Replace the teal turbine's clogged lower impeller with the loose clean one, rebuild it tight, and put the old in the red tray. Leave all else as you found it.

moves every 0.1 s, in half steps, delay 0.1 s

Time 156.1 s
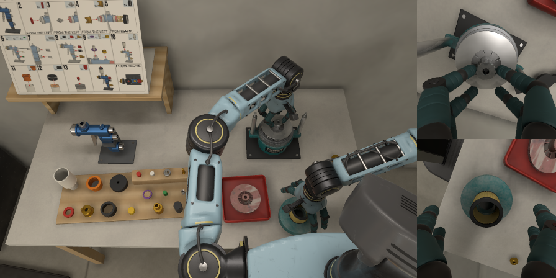C559 R557729323500600500453500588112t518427627i519572628m481572628r481428628e629651333 L544719396500600500407500462024t518520630i519479631m481482630r481519630e490656342

Lt500503501i500498500m500502501r500498501
Lt500501500i500502499m500501500
Lt500493497i500514495m500510496r500490496
Lt500484495i500524491m500520491r500480491
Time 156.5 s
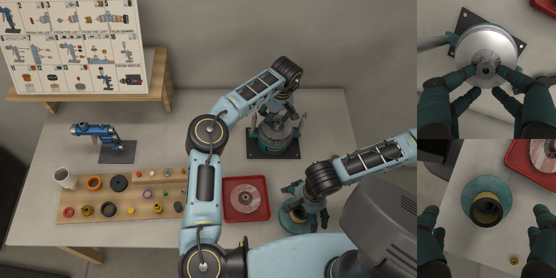C559 R557729323500600500453500588112t518427627i519572628m481572628r481428628e629651333 L544719397500600500408500460024t518520630i519480631m481486630r481514630e490657342

Lt500481493i500530487m500525487r500476487
Li500528487m500518490r500482490
Lt500482493i500529487
Li500529486
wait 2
L507496498500548500500
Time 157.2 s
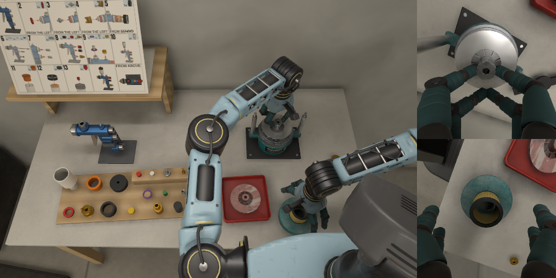C559 R557729323500600500453500588112t518427627i519572628m481572628r481428628e629651333 L544719396500600500408500460020t518518630i519481631m481495626r481506626e489657342

L515496501500598500500
L521496499500640500500
L525496494500658500500
L525496489500664500500
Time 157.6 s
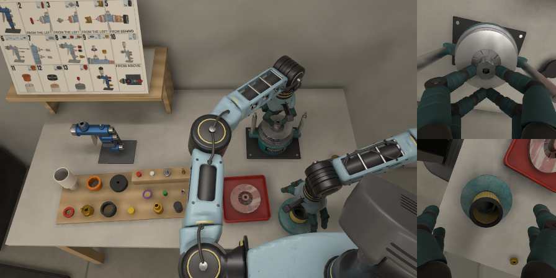C559 R557729324500600500453500589112t518427627i519572628m481572628r481428628e629651333 L545719397500600500400500496020t518518630i519481631m481495626r481506626e492657342

L523498482500666500500
L518498478500668500500
L514498475500668500500
L508496471500668500500
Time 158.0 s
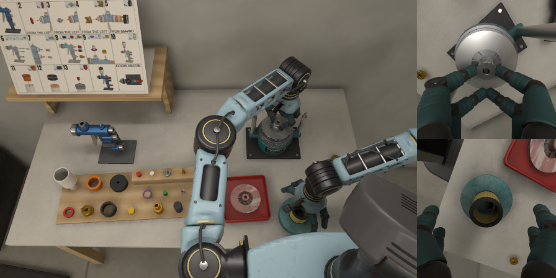C559 R557729324500600500453500588112t518427627i519572628m481572628r481428628e629651333 L549719395500600500433500574020t518518630i519481631m481495626r481506626e494658342

L504496470500668500500
L495498469500668500500
L490498472500668500500
L483498473500666500500
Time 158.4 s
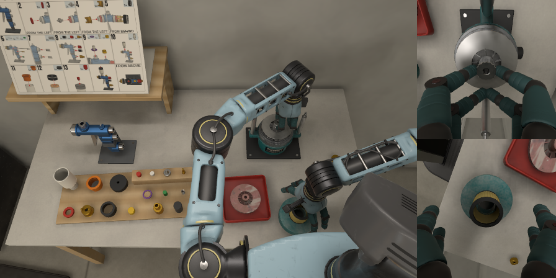C559 R557729324500600500453500588112t518427627i519572628m481572628r481428628e629651333 L551719392500600500515500599020t518518630i519481631m481495626r481506626e492658342

L480498477500666500500
L477498482500666500500
L473498487500668500500
L471498492500668500500
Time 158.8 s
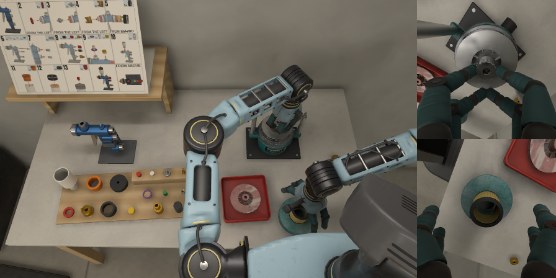C559 R557729323500600500453500588112t518427627i519572628m481572628r481428628e629651333 L548719388500600500591500541020t518518630i519481631m481495626r481506626e486659342

L471498499500668500500
L473498506500666500500
L473498510500666500500
L478498516500666500500
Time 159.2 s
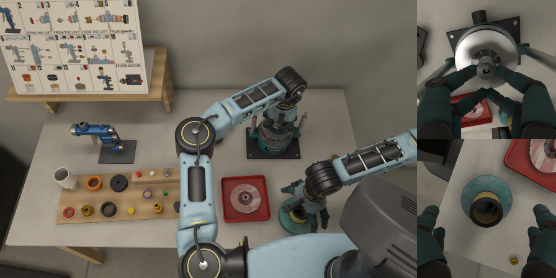C559 R557729323500600500453500588112t518427627i519572628m481572628r481428628e629651333 L544719388500600500589500455020t518518630i519481631m481495626r481506626e482659342

L481498519500668500500
L488498523500668500500
L494498523500668500500
L500498525500668500500
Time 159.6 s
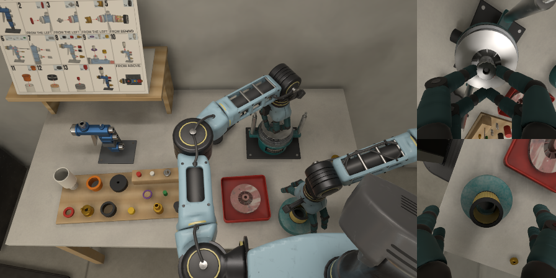C559 R557729323500600500453500588112t518427627i519572628m481572628r481428628e629651333 L541719391500600500522500402020t518518630i519482631m481495626r481506626e483660342

L504498520500650500500t500486495i500522491m500512494r500488494
L506498506503568499500t500495498i500508497m500504498r500496498
L509498492502474501500t500501500i500499500m500499500r500501500
Re498500499 L512498483500396500500t500503500i500497500m500497500r500503500e500492500
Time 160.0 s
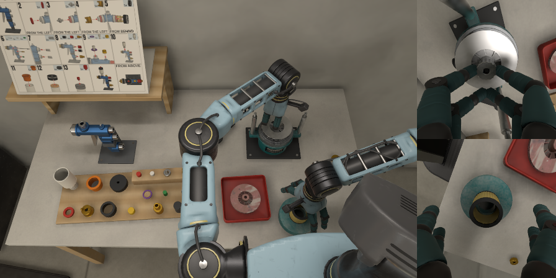C559 R557729324500600500453500588112t518427627i519572628m481572628r481428628e629651333 L542719394500600500458500409022t518519630i519481631m481494627r481506627e485660342

L515498480500354500500t500505500i500495500m500495500r500505500
L514498482500338500500t500506500i500494500m500487502r500512502
L511498485500334500500t500504500i500497500m500486503r500513503
L508498488500334500500t500501500m500487503r500512503
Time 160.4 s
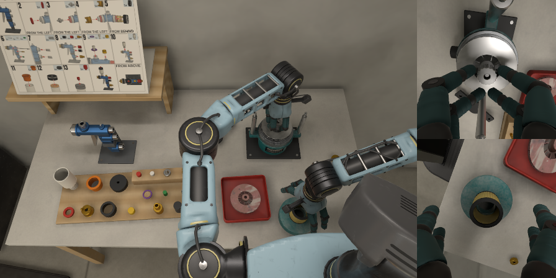C559 R557729323500600500453500588112t518427627i519572628m481572628r481428628e629651333 L544719392500600500528500404033t518525630i519476631m481486628r481514628e485659342

L506498489500334500500r500508502
L507498492500332500500
L509500492500332500500m500497501r500503501
L510500495500332500500t501500501
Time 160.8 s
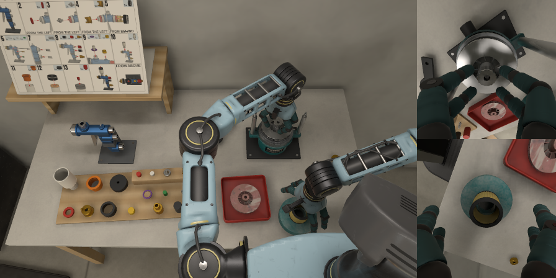C559 R557729323500600500453500589112t518427627i519572628m481572628r481428628e629651333 L545719390500600500592500461034t518525630i519475631m481477630r481523630e485659342

L511500499500334500500
L510498501500334500500
L509498503500332500500
L509498505500332500500
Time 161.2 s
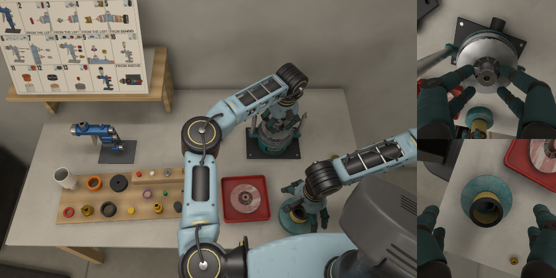C559 R557729323500600500453500588112t518427627i519572628m481572628r481428628e629651333 L546719390500600500593500536034t519525631i519475631m481475631r481524631e487659342

L506498506500332500500
L504498508500334500500
L501498509500334500500
L499498508500334500500
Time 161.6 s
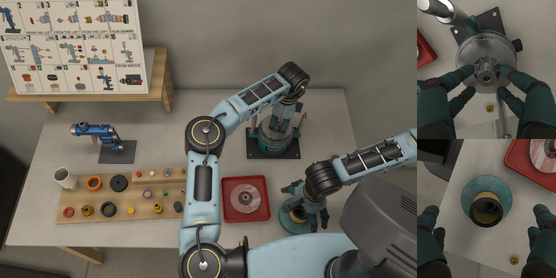C559 R557729323500600500453500588112t518427627i519572628m481572628r481428628e629651333 L548719392500600500520500598034t519525631i519475631m481475631r481524631e489658342

L495498509499332502500
L494500506499332502500e513494500
L492500506500332500500e504492499
L491498510500332500500
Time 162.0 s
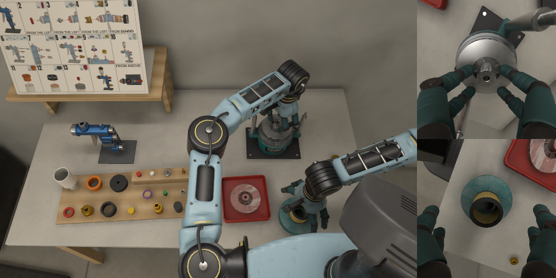C559 R557729323500600500453500588112t518427627i519572628m481572628r481428628e629651333 L547719393500600500437500577034t519525631i519475631m481475631r481524631e490657342

L487498513500334500500
L483498513500334500500
L481498513500342500500t500493499i500505500m500505500r500495500
L483498507500382500500t500497500i500502500m500502500r500498500
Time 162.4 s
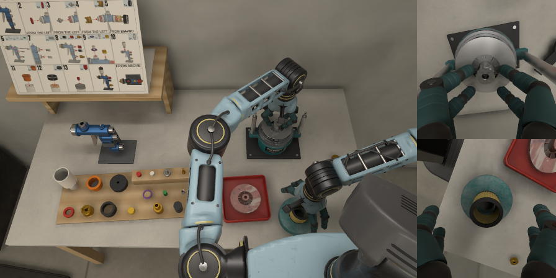C559 R557729323500600500453500588112t518427627i519572628m481572628r481428628e629651333 L545719396500600500400500500033t519525631i519475631m481475631r481524631e490657342

L489500503500430500500t500492498i500512497m500512497r500488497
Lt500495500i500504500m500504500r500496500
Li500499500m500504500r500496500
Lt500501500m500502501r500498501
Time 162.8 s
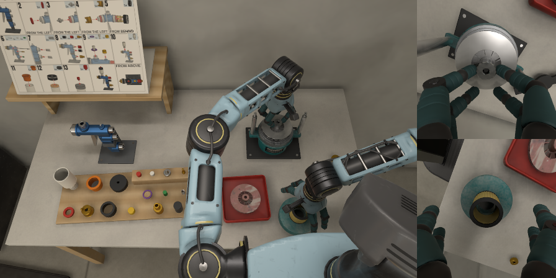C559 R557729323500600500453500588112t518427627i519572628m481572628r481428628e629651333 L544719396500600500408500461024t519519631i519480630m481483630r481517630e490657342

Lm500503501r500497501
Lt500496499i500505499m500503499r500497499
Lt500488496i500516495m500512495r500487495
Lt500481493i500526490m500522489r500478489
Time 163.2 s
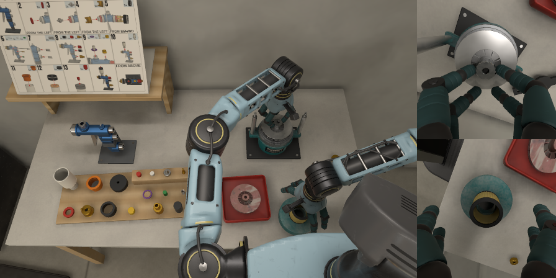C559 R557729324500600500453500588112t518427627i519572628m481572628r481428628e629651333 L544719397500600500408500460024t519519631i519479631m481485630r481514630e490657342

Lt500480492i500528488m500523488r500477488
Lt499480492i500528487r500484491
Li500528487m500515492
hold
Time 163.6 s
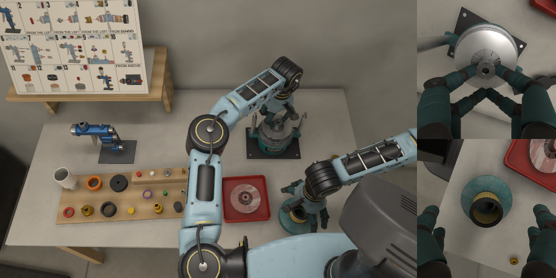C559 R557729323500600500453500588112t518427627i519572628m481572628r481428628e629651333 L544719396500600500408500460021t519517630i519480630m481494627r481505627e490657342

hold
L508496501500548500500
L516496501500598500500
L523496499500640500500
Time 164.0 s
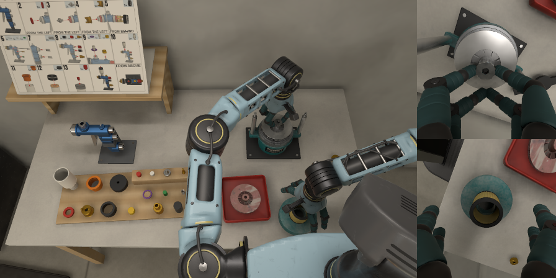C559 R557729323500600500453500588112t518427627i519572628m481572628r481428628e629651333 L544719396500600500407500464020t518517630i519480630m481494627r481505627e490657342

L525498494500658500500
L525496489500664500500
L525496483500666500500
L520496479500666500500
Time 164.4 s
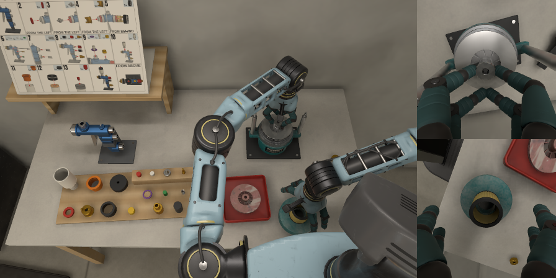C559 R557729324500600500453500588112t518427627i519572628m481572628r481428628e629651333 L547719397500600500408500539020t518517630i519480630m481494627r481505627e493658342

L515498473501666498500
L509498472501668498500
L504498470500668500500
L497498470500668500500
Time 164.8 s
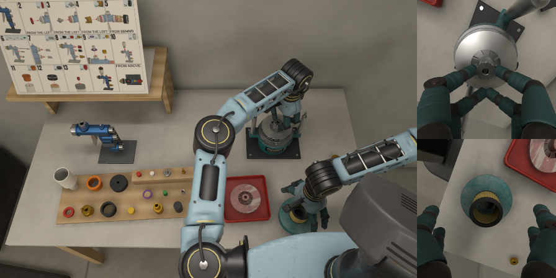C559 R557729324500600500453500588112t518427627i519572628m481572628r481428628e629651333 L550719393500600500482500598020t518517630i519480630m481494627r481505627e492658342

L491498470500666500500
L484498472500666500500
L480498477500666500500
L475498481500668500500t501481492i499528487
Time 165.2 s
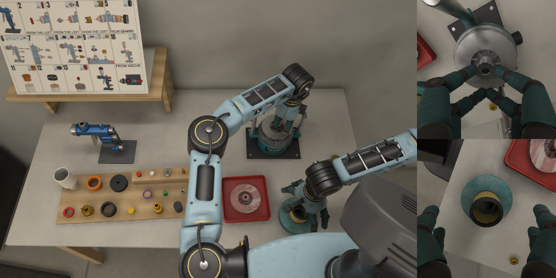C559 R557729323500600500453500589112t518427627i519572628m481572628r481428628e629651333 L550719390500600500556500583020t518517631i519480630m481494627r481505627e489658342

L473498487500668500500i499528487
L471498492500668500500i499528487
L469498498500666500500i498528487
L471498505502666501500i498528487
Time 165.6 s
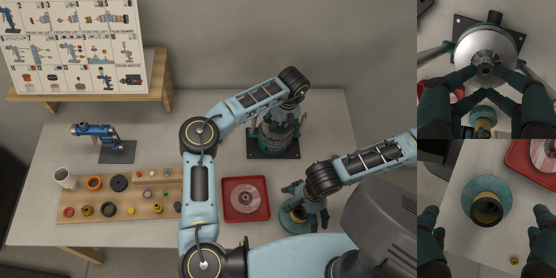C559 R557729323500600500453500588112t518427627i519572628m481572628r481428628e629651333 L546719387500600500600500498020t519517631i519480630m481494627r481505627e484659342

L473498510502666501500i498528487
L476498515502668501500i498528487
L480498521500668500500i498528487
L486498523500668500500i498528487
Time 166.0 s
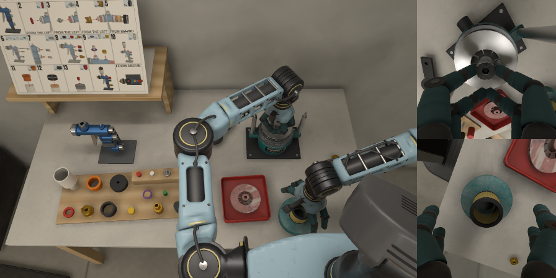C559 R557729323500600500453500588112t518427627i519572628m481572628r481428628e629651333 L543719389500600500570500429020t519517631i519480630m481494627r481505627e482659342

L492498525500666500500i498528487
L498498527502666501500i498528487
L505498523502650501500t500485494i499522491m500512494r500489494
L508498509502570501500t500495498i500508498m500504498r500496498
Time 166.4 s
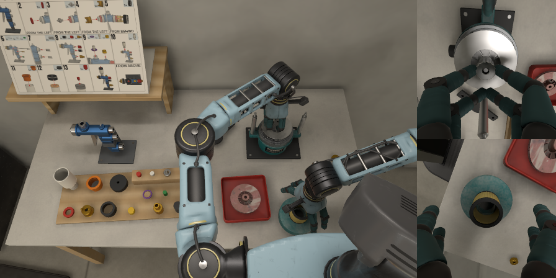C559 R557729323500600500453500588112t518427627i519572628m481572628r481428628e629651333 L541720393500600500478500402020t519517631i519480630m481494627r481505627e484660342

L508498494500474500500t500501500i500499500m500499500r500501500
L512498483500394500500t500503500i500497500m500497500r500503500
Re498500499 L515498480500354500500t500504500i500495500m500495500r500505500e502492501
L514498484500338500500t500506500i500492500m500487502r500513502
